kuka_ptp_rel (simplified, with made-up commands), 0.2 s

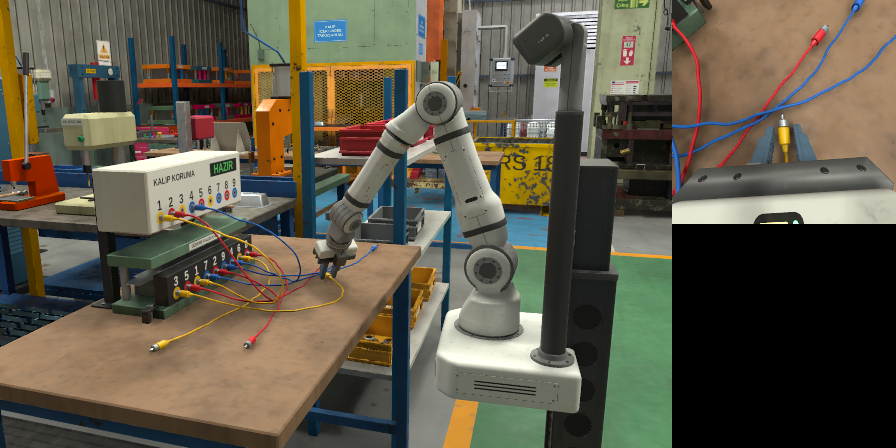R joints 7 14 132 -69 23 105, 507 -135 875, 35 -41 -84, -76 -65 0, 26. Torso joints 402. Base. Camera 54 1419 1381, 26 -94 -22, -96 -26 -1

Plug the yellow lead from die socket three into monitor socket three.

PTP_REL {A1 -0.04, A2 -0.01, A3 0.06, A4 -0.19, A5 0.01, A6 0.23}
GRIP(0.0)
